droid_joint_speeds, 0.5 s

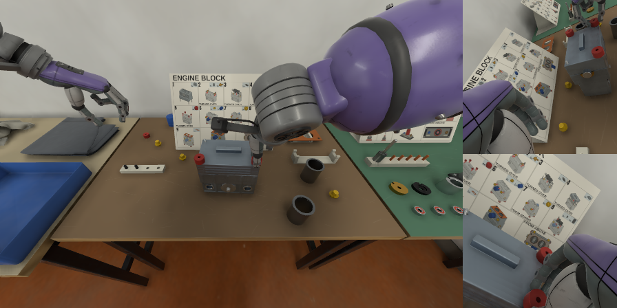R joints 147 33 -112 130 67 -80 109, 456 -64 979, -1 0 -100, 99 -15 -1, 20, tips 15 27 124, 23 61 125, 6 62 125, -10 43 56. L joints 127 67 -83 83 117 -77 -44, 536 322 1042, 0 0 -100, -50 86 0, 38, tips 15 -21 124, 23 -73 126, 7 -74 125, -10 -40 66. Torso joints 383. Base. Head 0 45. Camera 182 0 1265, 71 0 -71, 0 -100 0

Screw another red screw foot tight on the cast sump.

[-0.03, -0.60, -0.06, -0.75, 0.98, -0.66, 1.52, 0.96, 0.001, 0.005, -0.002, 0.001, 0.003, 0.000, 0.001, 0.000, 0.000, 0.000, 0.000, 0.000, 0.00, 0.00, 0.00, 0.00, 0.00, 0.00, 0.00, 0.61, 0.000, 0.000, 0.000, 0.000, 0.000, 0.000, 0.000, 0.000, 0.000, 0.000, 0.000, 0.000, 0.002, 0.000, 0.000, 0.000, 0.00, 0.00]
